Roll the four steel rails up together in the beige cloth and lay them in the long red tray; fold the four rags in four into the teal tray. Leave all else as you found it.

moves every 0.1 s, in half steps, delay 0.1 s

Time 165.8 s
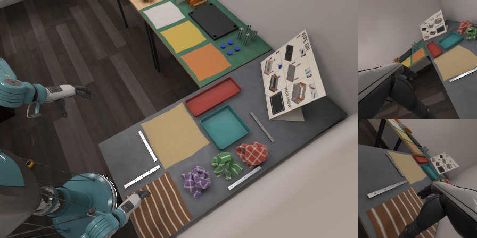C564 R445724261500600500567500574096t515488623i521606624m504606625e382677189 L393661347500600500432500426096t515512623i521394624m504394625e318621373

hold
B501501499
B505505497
B511510494
B517515490
B522520487
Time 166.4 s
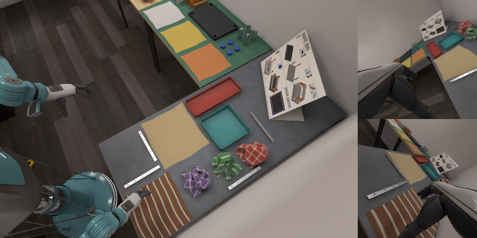C564 R445724264500600500568500573096t515488623i521606624m504606625e381677194 L394660350500600500431500427096t515512623i521394624m504394625e320621379

B527524485
B531527482
B535531480
B539535478
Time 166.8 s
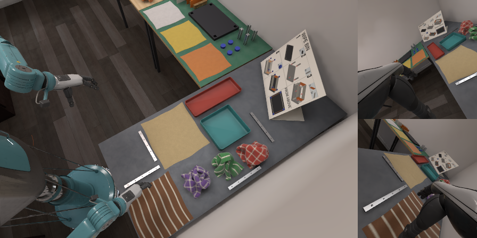C564 R445724272500600500572500570096t515488623i521606624m504606625e378677204 L397661361500600500428500430096t515512623i521394624m504394625e324621391

B543538475
B546540473
B548542473
B550543472
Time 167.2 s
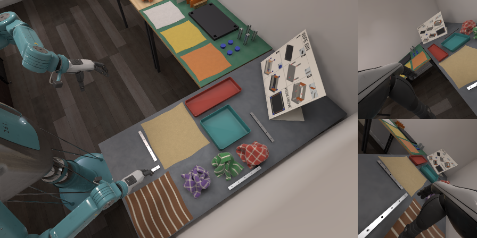C564 R446724289500600500577500563096t515488623i521606624m504606625e373677230 L407661382500600500422500437096t515512623i521394624m504394625e338621422

B551544470
B552545470
B552546470
B552545470
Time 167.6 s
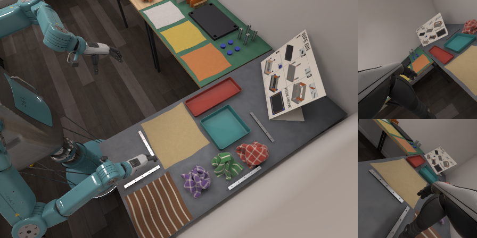C564 R449724305500600500582500557096t515488623i521606624m504606625e371677248 L417661400500600500418500443096t515512623i521394624m504394625e350621442

B551544471
B549543472
B547541473
B545539474
